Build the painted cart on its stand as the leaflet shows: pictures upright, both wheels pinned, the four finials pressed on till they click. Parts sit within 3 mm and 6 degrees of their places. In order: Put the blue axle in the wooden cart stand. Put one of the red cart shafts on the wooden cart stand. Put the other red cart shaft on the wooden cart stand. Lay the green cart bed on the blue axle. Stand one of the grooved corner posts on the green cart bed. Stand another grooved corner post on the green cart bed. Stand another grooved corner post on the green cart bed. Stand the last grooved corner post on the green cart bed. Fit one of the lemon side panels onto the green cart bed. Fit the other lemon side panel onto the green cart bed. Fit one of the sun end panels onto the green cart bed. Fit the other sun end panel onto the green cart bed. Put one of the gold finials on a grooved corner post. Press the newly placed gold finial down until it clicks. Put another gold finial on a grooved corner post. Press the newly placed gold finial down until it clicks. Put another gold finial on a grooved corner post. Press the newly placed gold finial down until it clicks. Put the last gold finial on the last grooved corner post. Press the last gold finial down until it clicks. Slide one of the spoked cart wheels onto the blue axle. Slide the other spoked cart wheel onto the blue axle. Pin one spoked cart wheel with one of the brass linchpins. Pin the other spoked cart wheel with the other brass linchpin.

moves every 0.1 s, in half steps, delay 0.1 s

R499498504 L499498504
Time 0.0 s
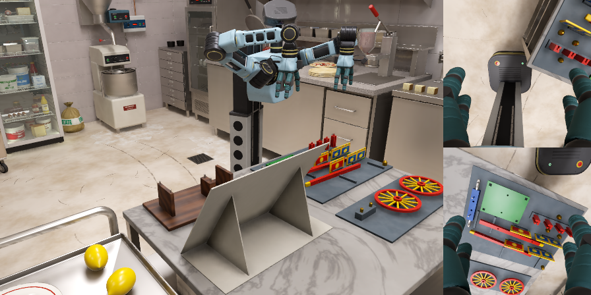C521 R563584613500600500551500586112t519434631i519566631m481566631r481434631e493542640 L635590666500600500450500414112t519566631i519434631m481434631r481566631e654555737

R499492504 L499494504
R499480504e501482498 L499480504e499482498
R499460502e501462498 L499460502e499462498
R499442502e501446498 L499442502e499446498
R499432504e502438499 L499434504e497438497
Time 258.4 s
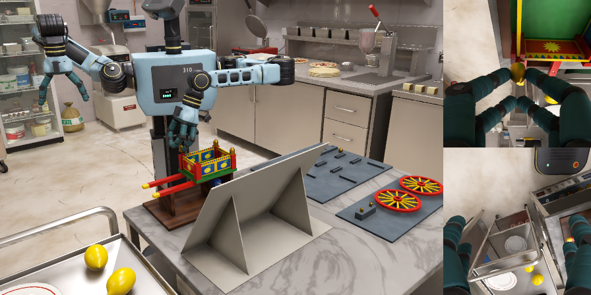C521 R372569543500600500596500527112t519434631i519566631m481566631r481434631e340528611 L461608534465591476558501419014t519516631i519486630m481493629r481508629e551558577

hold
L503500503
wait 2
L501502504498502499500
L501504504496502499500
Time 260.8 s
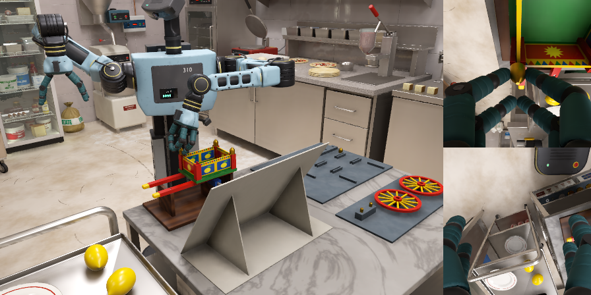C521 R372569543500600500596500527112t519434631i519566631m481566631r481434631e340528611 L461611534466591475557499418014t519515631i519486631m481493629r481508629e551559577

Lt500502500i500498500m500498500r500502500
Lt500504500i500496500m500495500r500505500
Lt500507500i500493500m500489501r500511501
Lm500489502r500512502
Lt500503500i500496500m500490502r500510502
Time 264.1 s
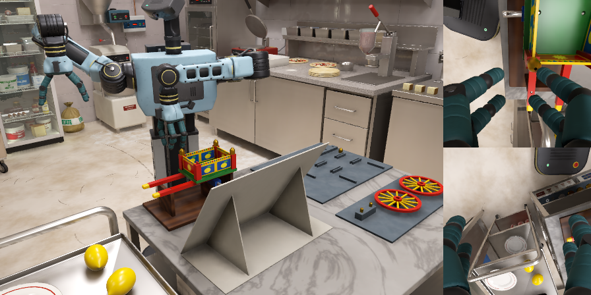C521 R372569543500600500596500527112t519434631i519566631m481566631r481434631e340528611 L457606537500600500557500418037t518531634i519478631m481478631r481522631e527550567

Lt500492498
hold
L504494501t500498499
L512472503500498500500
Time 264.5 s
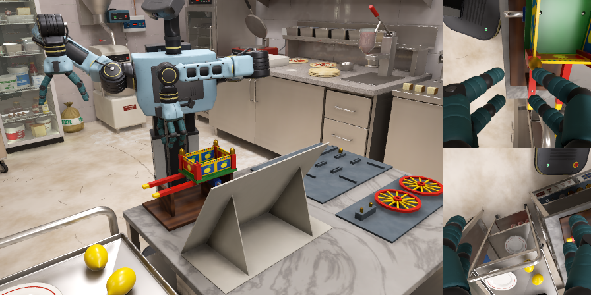C521 R372569543500600500596500527112t519434631i519566631m481566631r481434631e340528611 L456605538500600500557500418029t518523632i519478631m481478631r481522631e527550567

L524448509500496500500
L559440520499490502500
L595446530499486502500
L631466537499482504500
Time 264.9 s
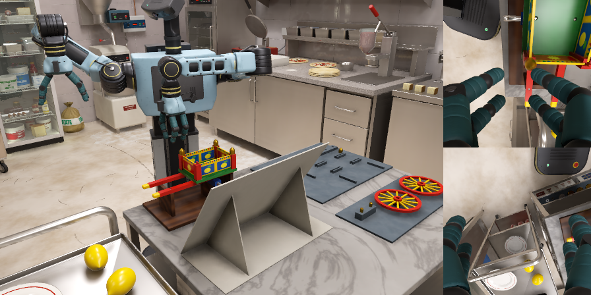C521 R371569543500600500596499527112t519434631i519566631m481566631r481434631e340528611 L461599539500600499560500420029t518523631i519478631m481478631r481522631e534547570

L654482544499480502500
L665500549501478502500
L666510551501476502500
L666518553499474502500
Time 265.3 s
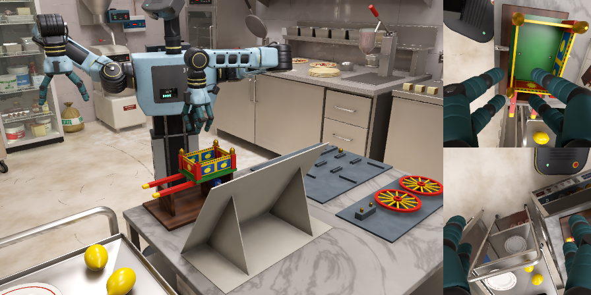C521 R372568543500600500596499527112t519434631i519566631m481566631r481434631e340528611 L484596545497600498568500427029t518523631i519478631m481478631r481522631e556548583

L667522556499472502500
L666524558499472502500e600532649
L666526560498472501500e583534658
L665528563498470499500e567534668
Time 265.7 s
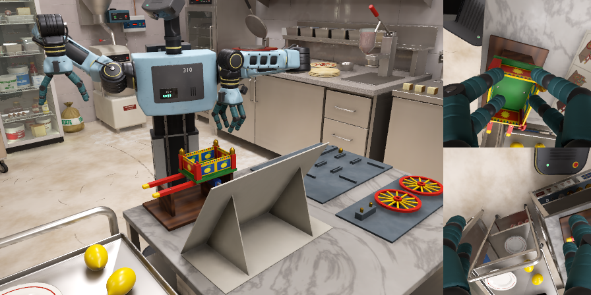C521 R372568543501600500596499527112t519434631i519566631m481566631r481434631e339528611 L510599553495600496578501437029t518523631i519478631m481478631r481522631e573553605

L662530567496470499500
L661532571496470501500
L658534574494470500500
L656536578494470500500
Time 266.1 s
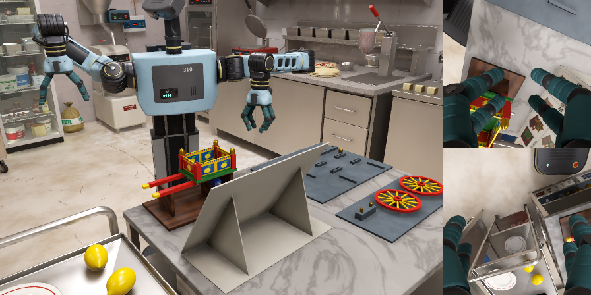C521 R372568543500600500596499527112t519434631i519566631m481566631r481434631e339528611 L535603562495600493587501450029t518523631i519478631m481478631r481522631e579560633

L653538581492468500500
L650540586492468500500
L649542590490468499500e447532645
L646542593490470499500e440530632
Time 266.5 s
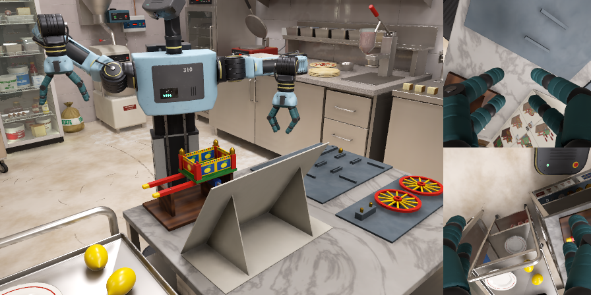C521 R372568543500600500596500527112t519434631i519566631m481566631r481434631e339528611 L558609574495599487594500465029t518523631i519478631m481478631r481522631e575565658

L644542597488470499500e434528616
L641544600488470499500e431526605
L640544604485470500500
L637546607485470500500
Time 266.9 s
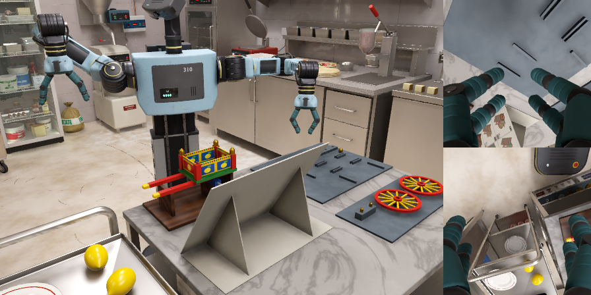C521 R372568543500600500596500527112t519434631i519566631m481566631r481434631e339527611 L581616588497598480598499480029t518523631i519478631m481478631r481522631e565569675

L635546609484472499500e446516557
L632548610484472499500e453520545
L632550612484474499500e464524531
L628556611484474499500e473526519
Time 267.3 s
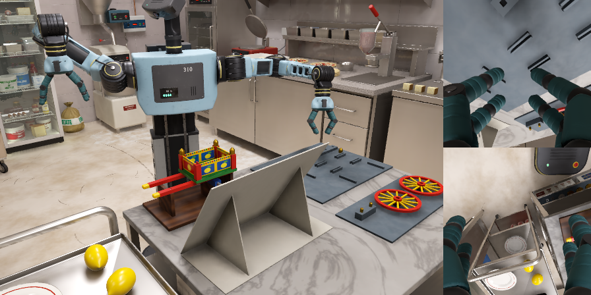C521 R372568544500600500596500527112t519434631i519566631m481566631r481434631e339528611 L601623603499596471600499495029t518523631i519478631m481478631r481522631e557572682

L625562608484476497500e485526508
L613572598484478497500e497528497
L598578585486480498500e503532488
L571584563488484499500
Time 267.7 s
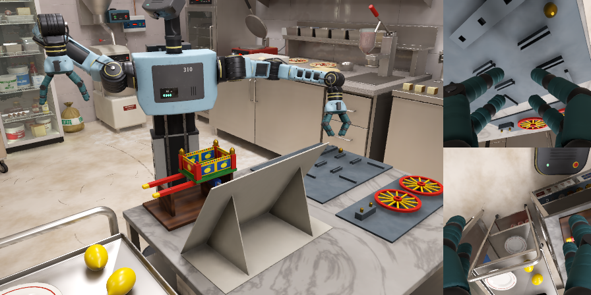C521 R372568544500600500596500527112t519434631i519566631m481566631r481434631e339528611 L620632619503592462600500507029t518523631i519478631m481478631r481522631e556577682

L544582540492488498500
L522562523
L509536511
hold
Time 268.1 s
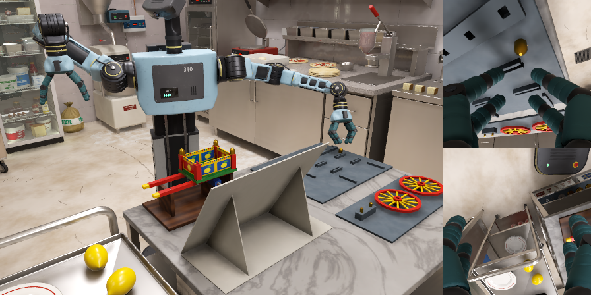C521 R372568544500600500596500527112t519434631i519566631m481566631r481434631e339528611 L628644625505590458599501513029t518523631i519478631m481478631r481522631e557580681

hold
hold
hold
hold
hold
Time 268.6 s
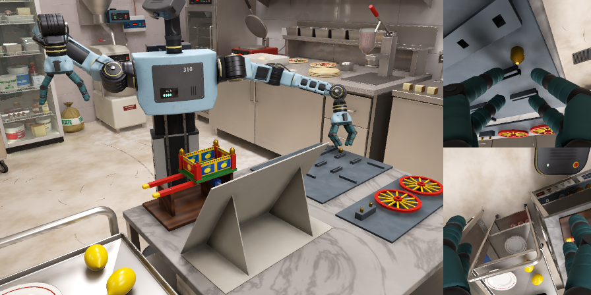C521 R372568544500600500596500527112t519434631i519566631m481566631r481434631e339528611 L628645626506591458599500513029t518523631i519478631m481478631r481522631e557580681

L496500499
hold
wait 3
L500518500
L499534502
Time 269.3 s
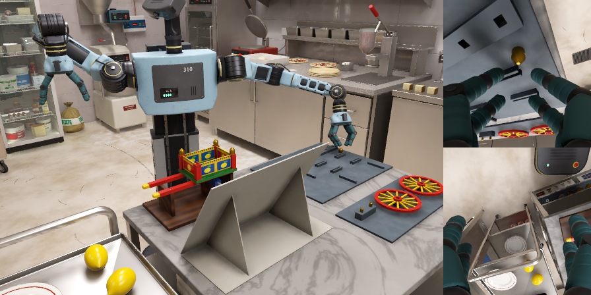C521 R372568544500600500596500527112t519434631i519566631m481566631r481434631e339528611 L628645625506591458599500513029t518523631i519478631m481478631r481522631e557580681

L501540502
L501536502
L500522500
hold
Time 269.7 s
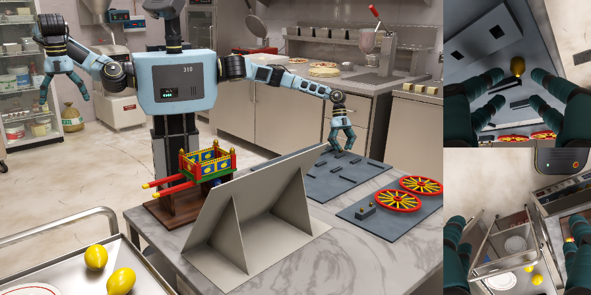C521 R372568544500600500596500527112t519434631i519566631m481566631r481434631e339528611 L628651626506591458599500513029t518523631i519478631m481478631r481522631e558581679

hold
hold
hold
Lt500488500i500511500m500511500r500488500
hold
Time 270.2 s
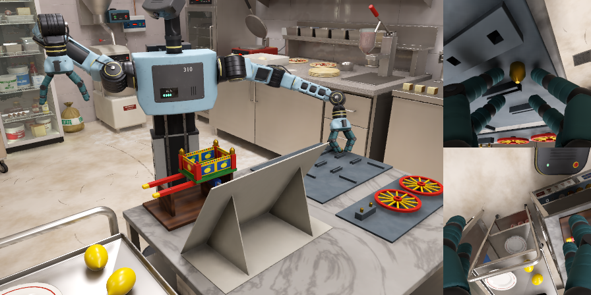C521 R372568544500600500596500527112t519434631i519566631m481566631r481434631e339528611 L628652626506591458599500513028t518523631i519478631m481478631r481522631e558581679

Lt500496500i500504500m500503500r500496500
Lt500497498i500507497m500507497r500493497
Lt500492496i500515494m500512495r500488494
Lt500487494i500520491m500518492r500482491
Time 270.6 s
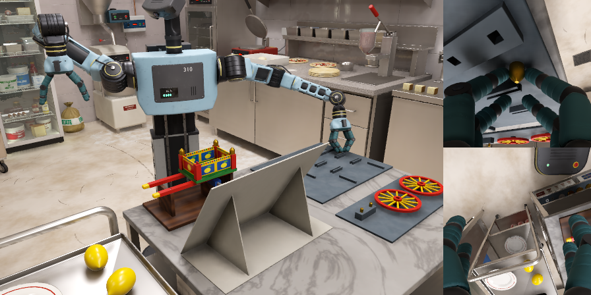C521 R372568544500600500596500527112t519434631i519566631m481566631r481434631e339528611 L628652626506591458599500513014t518515631i519485631m481487630r481512630e558581679

Lt500490496i500515494m500511495r500489495
Lt500492497i500512495m500504498r500496498
hold
Li500513495
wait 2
L496470499501504498500e496496507
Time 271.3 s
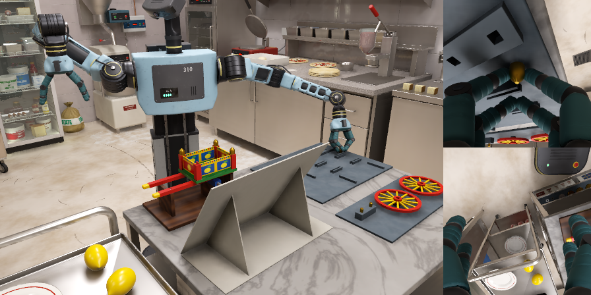C521 R372568544500600500596500527112t519434631i519566631m481566631r481434631e339528611 L628652626506591458599500513013t518514630i519485630m481493628r481506627e558581679

L488438492503508497500e492486514
L462414474508520494500e485476523
L433406453513534491500t500491497i500515494m500506498r500494498
L401410431516546488500t500490496i500517493m500508496r500492496
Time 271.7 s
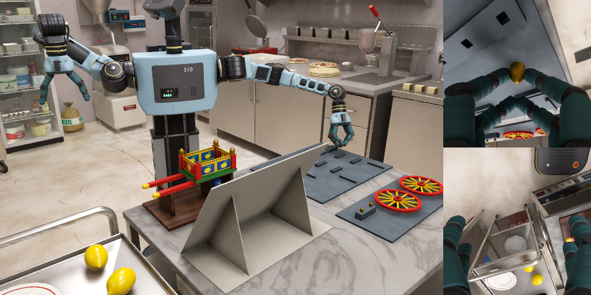C521 R372568544500600500596500527112t519434631i519566631m481566631r481434631e340528611 L624641623505592461600497505013t518514630i519485630m481493628r481506627e556578682

L381418415519556487500t500488496i500519492m500510496r500490496e491466516
L367428406520560487500e500470506
L360436402520564487500e512472495
L356442401520568489500m500510495e527474481
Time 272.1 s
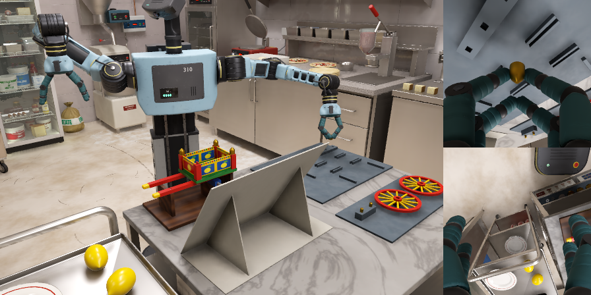C521 R372568544500600500596500527112t519434631i519566631m481566631r481434631e340528611 L605629609502595470596490475012t518514630i519486631m481494628r481505628e555573684

L355446399521570492500e544476463
L355448399521572494500e558478446
L357448399520572496500e570478427
L356450401520574497500e576480406
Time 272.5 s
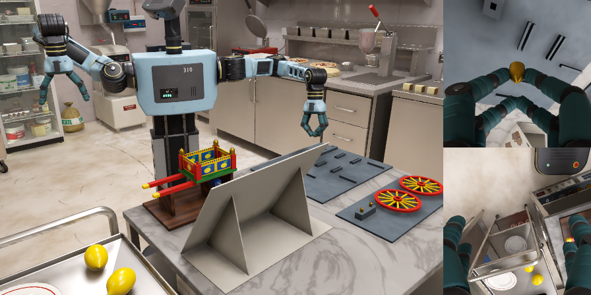C521 R372568544500600500596500527112t519434631i519566631m481566631r481434631e340528611 L583621594498598481580490440012t518514630i519486631m481494628r481505628e562569678

L356450401519576499500e581478382
L356448401516578501500
L356448401516578503500
L356450401515576505500
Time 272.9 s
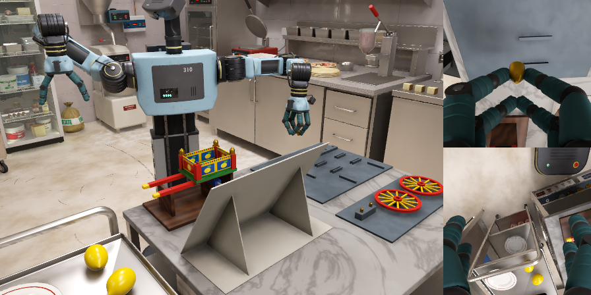C521 R372568543500600500596500527112t519434631i519566631m481566631r481434631e340528611 L561613579493599492550497413012t518514630i519486631m481494628r481505628e575566658

L356450401516576509500
L354452401516576511500
L353454398513576512500e496454303
L352458400513576514500
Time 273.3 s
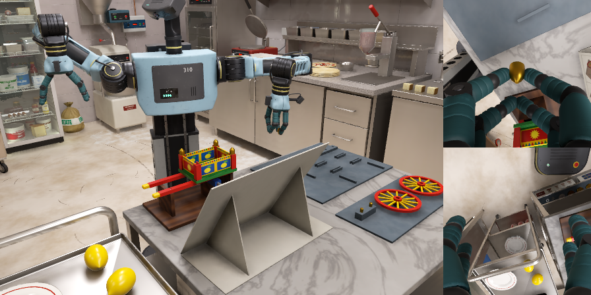C521 R372568543500600500596500527112t519434631i519566631m481566631r481434631e340528611 L539606563488599505511506401012t518514630i519486631m481494628r481505628e579560628

L352460400510576515500
L352464400509574519500
L350466399508572521500
L349472399508570523500
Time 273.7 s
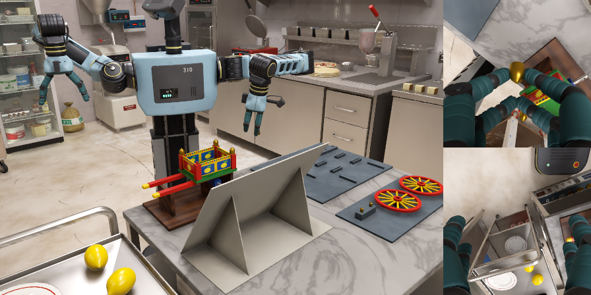C521 R372568543500600500596500527112t519434631i519566631m481566631r481434631e340528611 L517600547485597517471512405012t518514630i519486631m481494628r481505628e570554600

L347476398507568525500
L347482398505566526500
L349490399505564526500
L359508406503558526500
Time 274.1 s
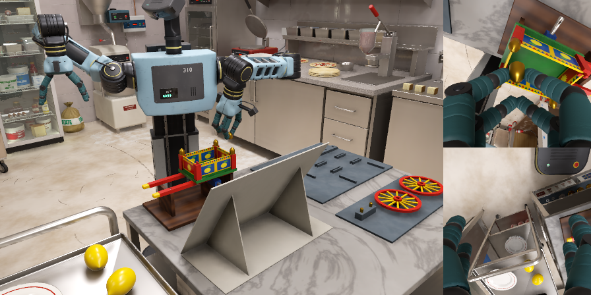C521 R372569543500600500596500527112t519434631i519566631m481566631r481434631e340528611 L494597531480594528438511422012t518514630i519486631m481494628r481505628e550554577

L373526416501552523500
L406552439500540521500
L439566461499530516500
L470556483
